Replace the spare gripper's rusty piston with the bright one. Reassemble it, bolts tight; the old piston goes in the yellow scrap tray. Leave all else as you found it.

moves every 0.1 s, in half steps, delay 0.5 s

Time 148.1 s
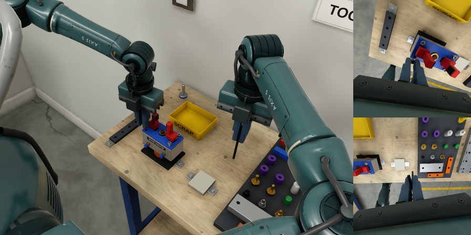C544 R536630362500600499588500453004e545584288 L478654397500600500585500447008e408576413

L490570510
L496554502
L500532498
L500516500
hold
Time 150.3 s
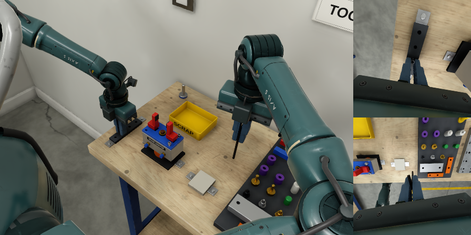C544 R535630362500600499588500453004e545584288 L460678412500600501576500435008e393588420

L500498500
L500486500
L500470500
L500444500500498500500e488470496
L504424500498496502500e490458492
L526418501500494502500
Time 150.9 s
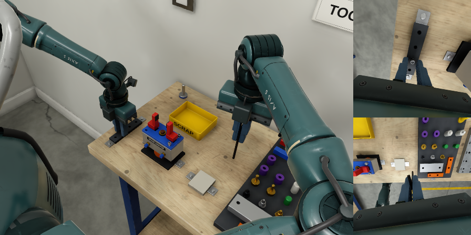C544 R535630362500600499588500453004e545584288 L460678412500600501576500436020e393588420

L554424502500494500500
L578446503500494500500
L592470499500494500500
L597484488500494500500
L587490475
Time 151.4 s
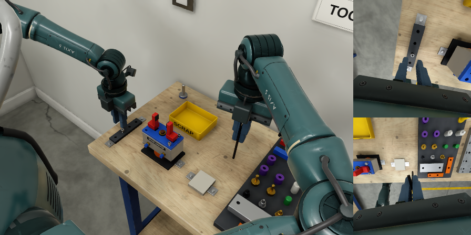C544 R535630362500600499588500453004e545584288 L460669412500600500577500436020e391582419

L557508472500498500500e559504476
L527528477
L507530486
L496524492
L496514496
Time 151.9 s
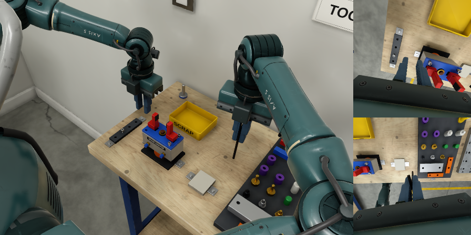C544 R535630362500600499588499453004e545584288 L481653411500600500581500441020e409579414

hold
hold
L498500500500498500480
hold
L500500500
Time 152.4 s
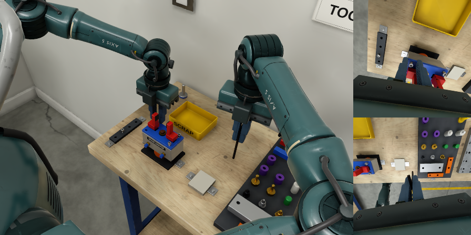C544 R535630362500600499588500453004e545584288 L489658406499600500581500442020e417582411

hold
hold
hold
L500498500502470500500
L498498502502440500500
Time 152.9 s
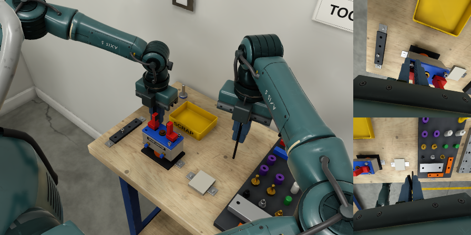C544 R535630362500600499588500453004e545584288 L489659405500600500582500443010e417582411

L498496502500430500500
L498494502500436500500
L500492500500460500500
L500490498
hold
hold
